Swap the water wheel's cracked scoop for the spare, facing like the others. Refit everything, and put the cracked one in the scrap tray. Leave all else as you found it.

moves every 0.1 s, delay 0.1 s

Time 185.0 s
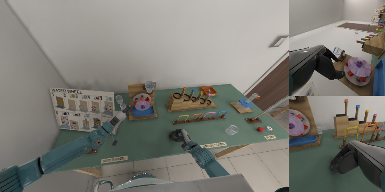C546 R549663315436571530542500591009t515527625i516558626m507544574e594606214 L479622336536539585442581487024t516481625i515426625m506456574e398596248 E494546

Rt501514496i502486495m500500497
Rm500500497
Rm500500497
Rm500500497
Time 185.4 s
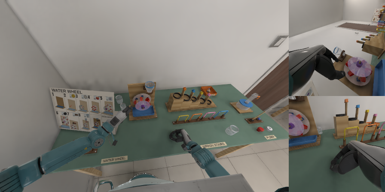C546 R549663315436571530542500591007t515528624i516557625m507544569e594606214 L479622336536539585442581487024t516481625i515426625m506456574e398596248 E494546

hold
Rm500500497
R500499500
R500494500m500500497
R500488500
R499484500501500499500m500501498
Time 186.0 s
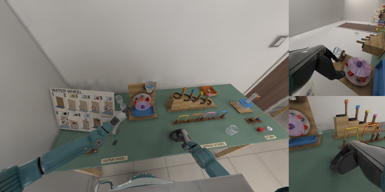C546 R549662315436570530542500591008t515528624i516557625m507544565e594606214 L479622336536539585442581487024t516481625i515426625m506456574e398596248 E494546

R498483501503498498500
R495485502506496497500
R491488504510494496500
R488490505513492494500
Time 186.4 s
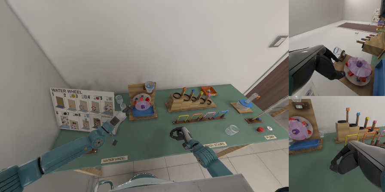C546 R548656315437571531540495592008t515528624i516557625m507545563e595605213 L479622336536539585442581487024t516481625i515426625m506456574e398596248 E494546

R487492506514490493500
R488494506514490493500
R488495506514490493500
R487496506515490493500
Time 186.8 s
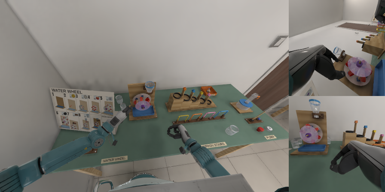C546 R543652318439570537525473593008t515528624i516557625m507545563e595605214 L479622336536539585442581487024t516481625i515426625m506456574e398596248 E494546

R487496506515491493500
R486495506514491493500
R485494507514490493500
R483494508514490493500
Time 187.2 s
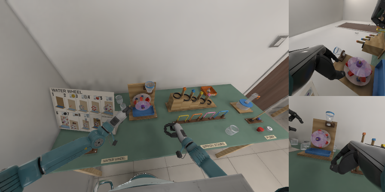C546 R538650320441568543510453588008t515528624i516557625m507545563e594607218 L479622336536539585442581487024t516481625i515426625m506456574e398596248 E494546

R482494508514490493500
R480493508514490493500
R479493509514490492500
R478492510514490492500
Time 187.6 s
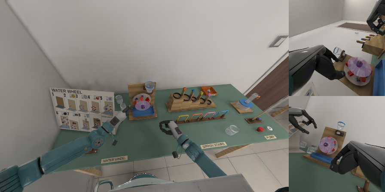C546 R530647324441564549490434574008t515528624i516557625m507545563e593609224 L479622336536539585442581487024t516481625i515426625m506456574e398596248 E494546

R478492510514490493500
R479492509514490493500
R480492508514491493500
R482493507515491493500
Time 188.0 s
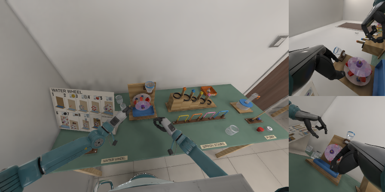C546 R520643329441560554471422555008t515528624i516557625m507545563e591611233 L479622336535539585442581487024t516481625i515426625m506456574e398596248 E494546

R483493507515491493500
R484493507515491493500
R485494507515491493500
R486494507515491493500
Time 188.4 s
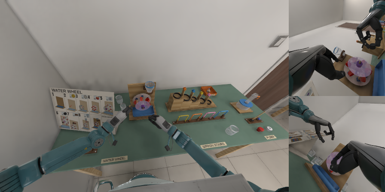C546 R512640332439553559457416532008t515528624i516557625m507545563e588612241 L479622336535539585442581487024t516481625i515426625m506456574e398596248 E494546

R486494508515492494500
R486494509514492494500
R487495511513492494500
R490496514510494495500
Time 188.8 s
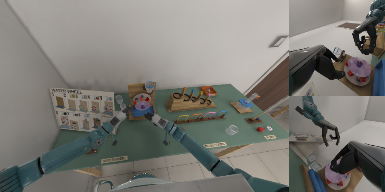C546 R506637335436545562446416506008t515528624i516557625m507545563e586611250 L479622336535539585442581487024t516481625i515426625m506456574e398596248 E494546

R492497516507496497500
R495498515
R497499512
R499500507500500500500
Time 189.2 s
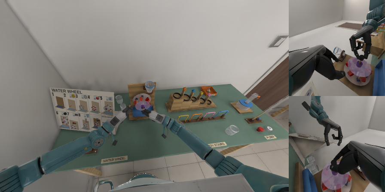C546 R502636342434541563442419493008t515528624i516557625m507545563e582610258 L479622336535539585442581487024t516481625i515426625m506456574e398596248 E494546

hold
hold
hold
R500501500
R500502502499500499500
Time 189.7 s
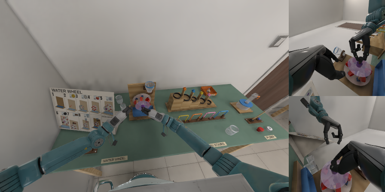C546 R502635344434541563442419493008t515528624i516557625m507545563e581610260 L479622336536539585442581487024t516481625i515426625m506456574e398596248 E494546

R500502503
R500501504499500500500
R499500504499500500500
R499500504499500500500
